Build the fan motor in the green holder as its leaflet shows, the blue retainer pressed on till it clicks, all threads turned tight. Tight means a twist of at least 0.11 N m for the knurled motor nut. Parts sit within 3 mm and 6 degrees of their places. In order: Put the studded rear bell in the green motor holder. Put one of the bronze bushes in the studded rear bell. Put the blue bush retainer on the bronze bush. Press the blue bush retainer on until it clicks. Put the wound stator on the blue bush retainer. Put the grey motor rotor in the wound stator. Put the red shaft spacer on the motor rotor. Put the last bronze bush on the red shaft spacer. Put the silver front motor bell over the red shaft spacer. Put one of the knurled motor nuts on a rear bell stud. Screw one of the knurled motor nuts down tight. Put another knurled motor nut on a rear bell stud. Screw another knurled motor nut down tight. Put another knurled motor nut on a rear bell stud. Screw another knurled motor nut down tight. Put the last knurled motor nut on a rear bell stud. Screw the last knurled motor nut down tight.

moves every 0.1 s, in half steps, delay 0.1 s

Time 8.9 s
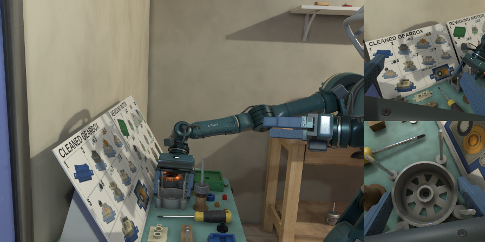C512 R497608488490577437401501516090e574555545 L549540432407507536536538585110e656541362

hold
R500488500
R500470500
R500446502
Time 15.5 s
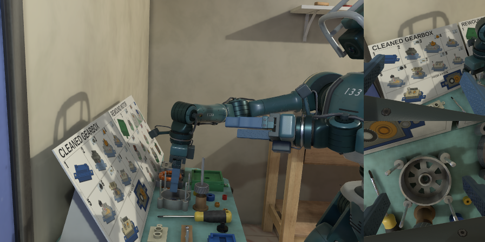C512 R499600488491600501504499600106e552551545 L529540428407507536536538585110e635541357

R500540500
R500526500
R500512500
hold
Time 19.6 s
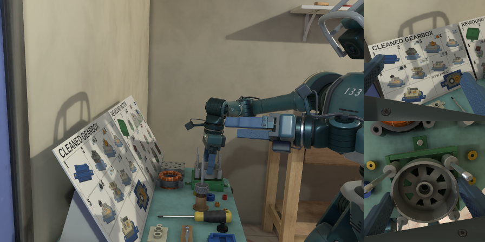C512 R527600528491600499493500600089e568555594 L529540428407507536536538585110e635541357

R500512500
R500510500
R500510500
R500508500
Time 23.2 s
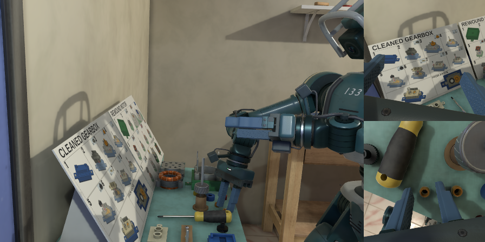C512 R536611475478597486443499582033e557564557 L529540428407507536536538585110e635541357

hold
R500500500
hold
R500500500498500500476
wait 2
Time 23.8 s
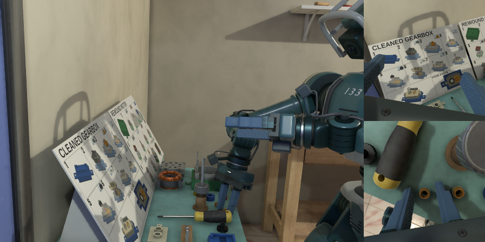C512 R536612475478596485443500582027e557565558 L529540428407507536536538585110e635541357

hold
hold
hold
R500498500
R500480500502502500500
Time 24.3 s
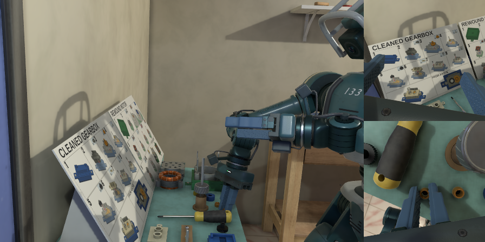C512 R536612475478596485443500582014e557565558 L529540428407507536536538585110e635541357

R498458502502506500500
R496436514500514500500
R494426532500522500500
R490442562500524500500
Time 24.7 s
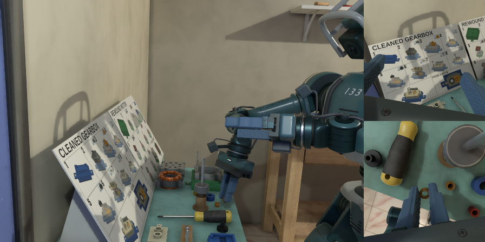C512 R536602477477596487449499586014e556561558 L529540428407507536536538585110e635541357

R485466586500524500500
R483476600500526500500
R483478602500526500500
R483480602500524500500
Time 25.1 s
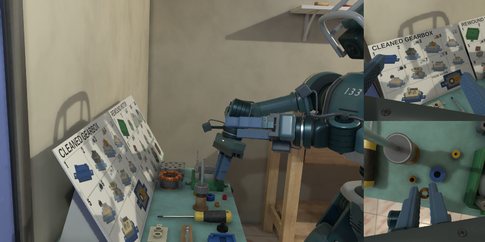C512 R532594496474596491467500594014e557557571 L529540428407507536536538585110e635541357

R483482602502524498500
R483488602502526498500
R483498598500528500500
R486528576500528500500
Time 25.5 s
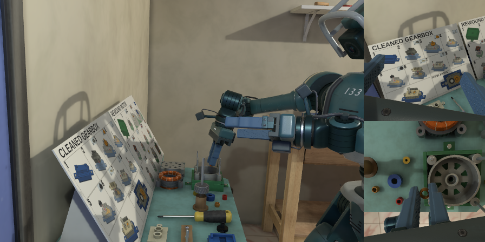C512 R528591518474596496486500599014e564554588 L529540428407507536536538585110e635541357

R492552550502528500500
R496552526502520500500
R498538510500512500500
R500520502
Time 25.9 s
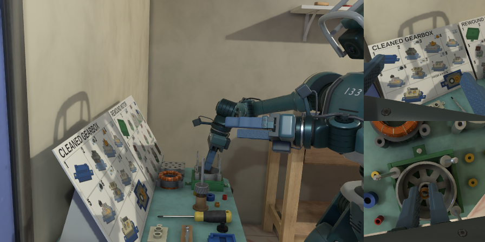C512 R526600528474597501503500600014e571557596 L529540428407507536536538585110e635541357

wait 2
R500500500
hold
R500506500
R500510500
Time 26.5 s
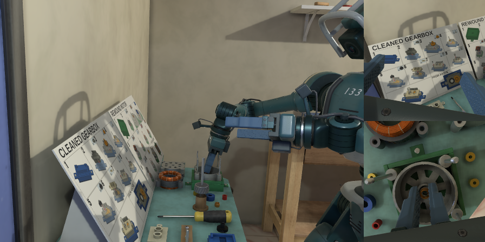C512 R526601528474596501504500600014e571558596 L529540428407507536536538585110e635541357

R500510500
R500510498
hold
R500502500
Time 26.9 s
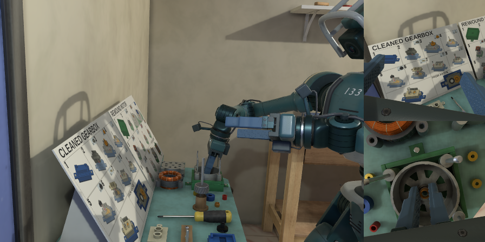C512 R526604528474597501504500600014e571559596 L529540428407507536536538585110e635541357

hold
hold
R500500500500500500510
R500500500500500500508
hold
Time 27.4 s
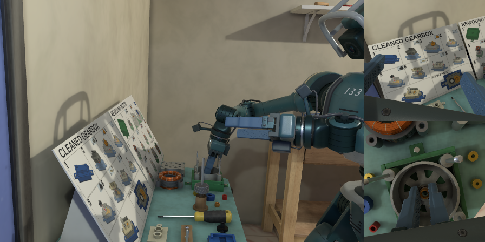C512 R526604528474597501504500600019e571559596 L529540428407507536536538585110e635541357

hold
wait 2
R500476500500498498500
R500456494500494496511
R502456466502486490500
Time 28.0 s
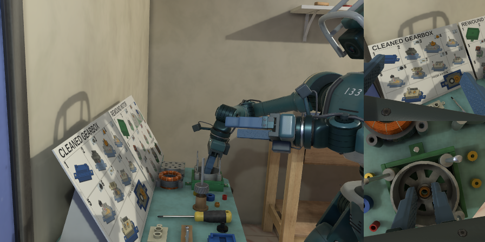C512 R526602528474597501504500600022e571558596 L529540428407507536536538585110e635541357

R504468432502480482514
R501488408502478480500
R501508398502478480506
R501526404502478482500
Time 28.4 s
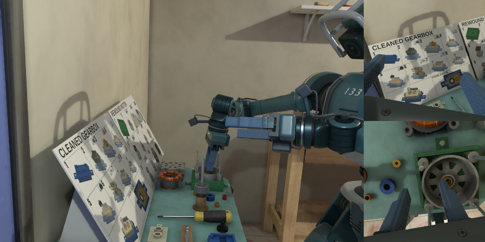C512 R527595515485599500490499600042e562556584 L529540428407507536536538585110e635541357

R501538422502478484500
R502540454502484488500
R502536482500490492500
R502520498
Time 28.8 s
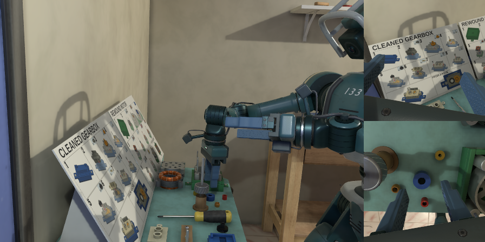C512 R527602498497600501475498597048e557559567 L529540428407507536536538585110e635541357

R502508500
R500500500500500500500
hold
R498502500
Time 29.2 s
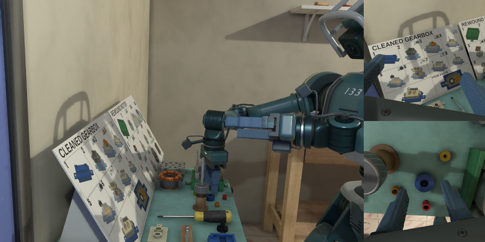C512 R528605498499600501473499596048e557560567 L529540428407507536536538585110e635541357

R500520500
R500536500500498500500
R500538500
R500530500
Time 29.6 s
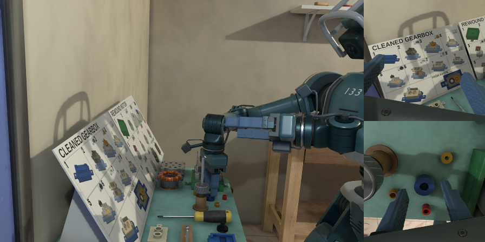C512 R528609498499600501472499596048e558561567 L529540428407507536536538585110e635541357

R500516500
hold
R500500500
hold
R500500500500500500473
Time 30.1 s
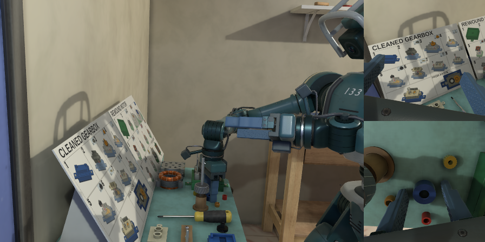C512 R528613498499600501472499596048e558563567 L529540428407507536536538585110e635541357

hold
hold
hold
hold
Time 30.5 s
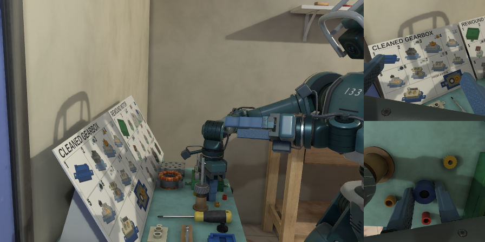C512 R528613498499600501472499596030e558563567 L529540428407507536536538585110e635541357

hold
R500498500
R500482500
R500460502
R498438510
R500426524
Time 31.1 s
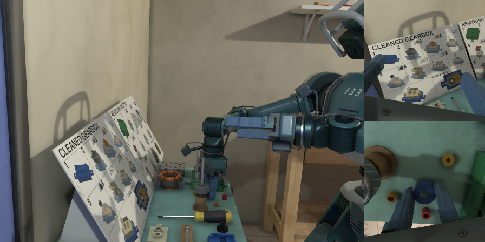C512 R528609498499600501472499596030e558561567 L529540428407507536536538585110e635541357

R500438552500498500500
R501460580
R499474596500498498500
R501484596
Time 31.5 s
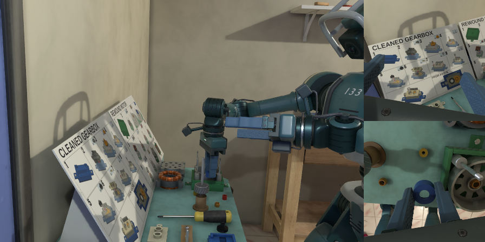C512 R527596509499600501471499596030e559555576 L529540428407507536536538585110e635541357

R501508580
R500532560
R500540534502498500500
R500534512
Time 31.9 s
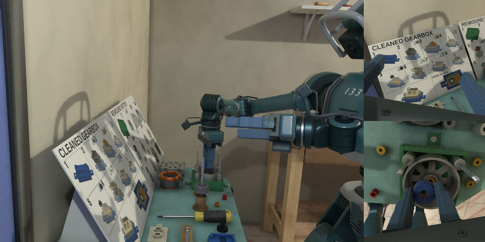C512 R527597527500600501471499596030e566555590 L529540428407507536536538585110e635541357

R500518500
hold
hold
R500500500
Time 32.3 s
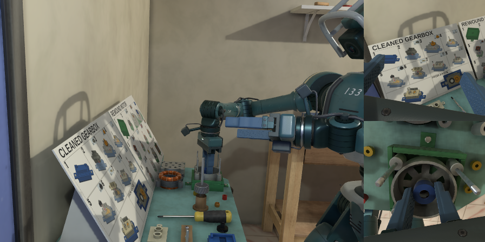C512 R527602528499600501470499595030e567556591 L529540428407507536536538585110e635541357

hold
R500504500
R500510500498500500500
R500512500
R498512500
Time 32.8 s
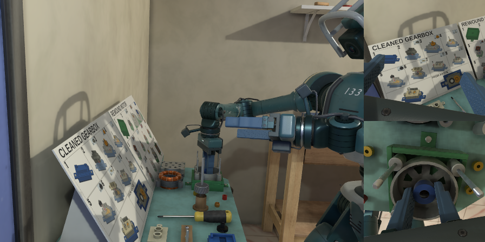C512 R527603528500600500470499595030e567557591 L529540428407507536536538585110e635541357

R498512500
R500510500
hold
R500502500
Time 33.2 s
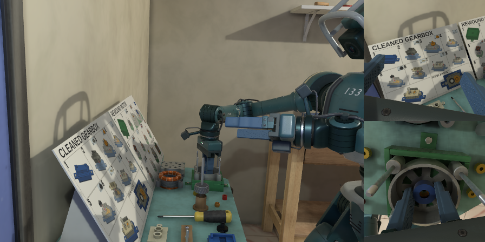C512 R527605528500600500470500595030e567558591 L529540428407507536536538585110e635541357

hold
hold
R500502500500500500510
R500502500500500500508
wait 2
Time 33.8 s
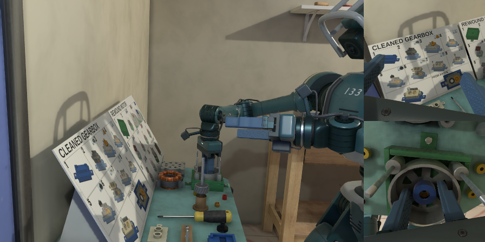C512 R527606528500600500470500595038e568558591 L529540428407507536536538585110e635541357

R500494500
R500486500
R500482500
R500484500
R500488500
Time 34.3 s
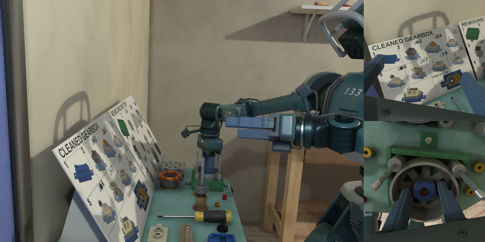C512 R527603528499600500470500595038e567557591 L529540428407507536536538585110e635541357

hold
hold
R500500500500500500474
hold
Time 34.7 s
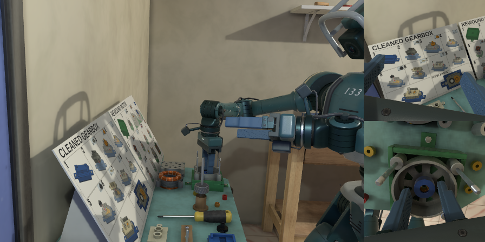C512 R527602528499600500470500595038e567556591 L529540428407507536536538585110e635541357

hold
hold
hold
hold
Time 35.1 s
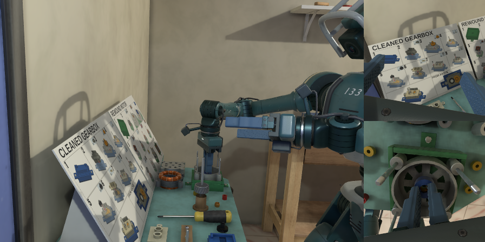C512 R527602528499600500470500595012e567556591 L529540428407507536536538585110e635541357

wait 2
R500510500
R500520500
R500524500
R500528500
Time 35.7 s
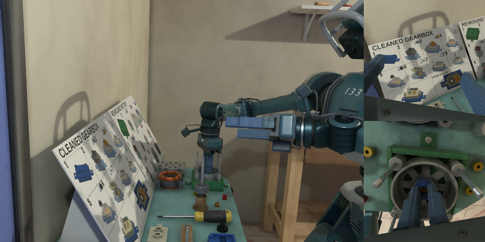C512 R527603528499600500470500595012e567557591 L529540428407507536536538585110e635541357

R500528500502500498500
R500528500
hold
hold
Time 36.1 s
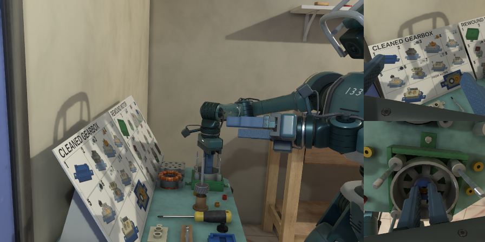C512 R527603528499600501470499595012e567557591 L529540428407507536536538585110e635541357

R500508500
R500486500500500500513
R498454500500504504500
R496424500498508508538
R488408498498514510500e488456502
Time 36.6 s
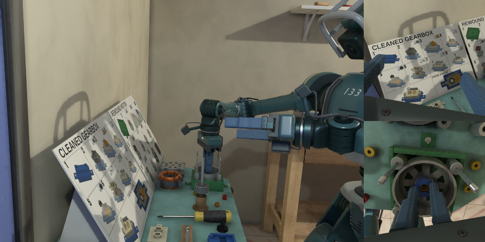C512 R527599528498600501471499596021e567555591 L528541428407507536536538585110e635541357

R472408496498518512540e482440496
R436442492498518514537e478454482
R406486491498518516540e476480468
R392518489498518514540
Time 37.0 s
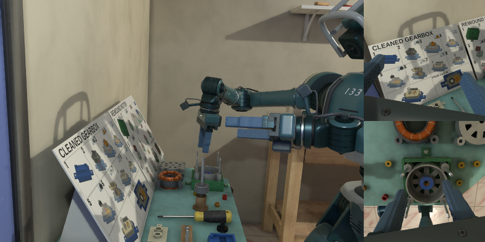C512 R520582527489599500483498599057e563545590 L529540428407507536536538585110e635541357

R394534489498516514540
R414554491498516514500
R440568492500514514500
R468562496500510510500
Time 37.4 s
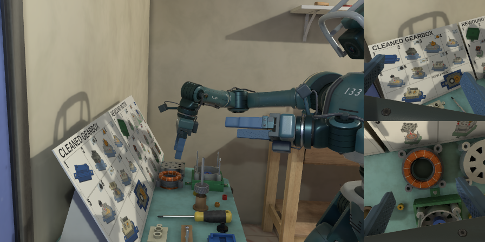C512 R498588524480598500496499600093e558546581 L529540428407507536536538585110e635541357

R488544498500506508500
R498524500
R500508500500502502500
hold
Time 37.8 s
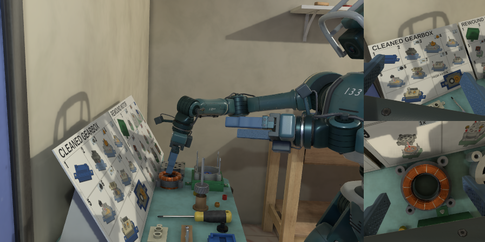C512 R494598524474597502501499600106e558551579 L529540428407507536536538585110e635541357

hold
R500520500
R500538500
R500548500
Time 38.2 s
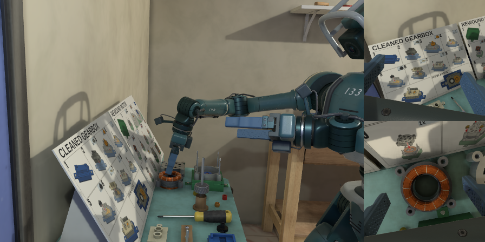C512 R494599524474597502502499600106e558551579 L529540428407507536536538585110e635541357

R500546500
R500538500
R500526500
hold
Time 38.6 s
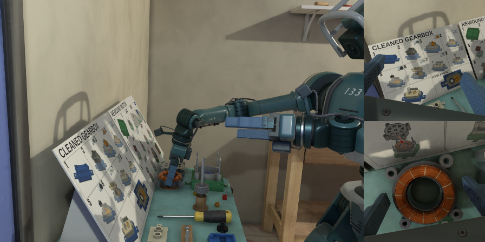C512 R494609524474597502502499600106e559555578 L529540428407507536536538585110e635541357

R500504500
hold
hold
R500500500498500500474
hold
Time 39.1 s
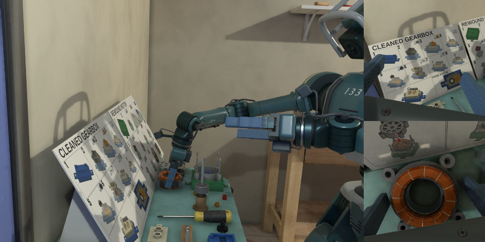C512 R494611524474597502502499600106e560556578 L529540428407507536536538585110e635541357

hold
hold
hold
hold
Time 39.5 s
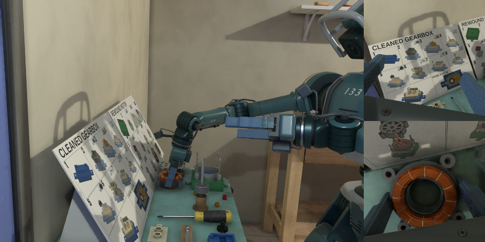C512 R494611524474597501502500600090e560556578 L529540428407507536536538585110e635541357

R500496500
R500478500
R500454500502500500500
R498422498
R502400500
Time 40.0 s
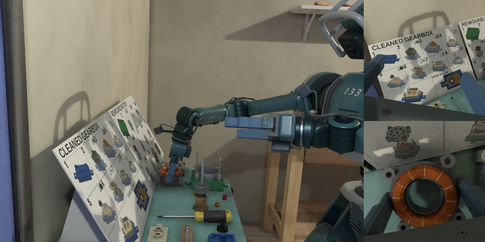C512 R494605524474597502502499600090e559554579 L528540428407507536536538585110e635541357

R510390502
R522396502
R550416504
R576438508
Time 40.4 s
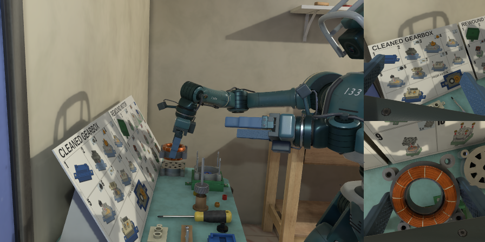C512 R497583524474597502502499600090e558546580 L528540428407507536536538585110e635541357

R594464511
R602486511
R594508511
R576518510
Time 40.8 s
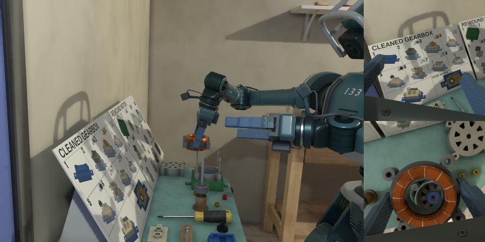C512 R518577527474596502502499600090e563544590 L528540428407507536536538585110e635541357

R546526506
R520528502
R506518500
R502504498
